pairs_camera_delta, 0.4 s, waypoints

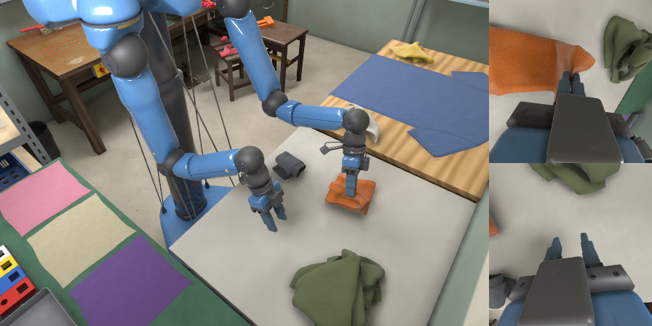R 95 172 934, 36 81 47, -61 58 -53, 40. L 337 89 1006, 3 95 31, -47 29 -84, 8. Base. Camera 1047, -3 -69 -72

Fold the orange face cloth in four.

R: position x=+0 y=+0 z=+0 rotation rx=-0.6 ry=+0.0 rz=-0.5 | L: position x=+12 y=-14 z=+15 rotation rx=-6.2 ry=-2.8 rz=+2.3 grip=-1 | base forward=+0 left=+0 turn_left=+0.0
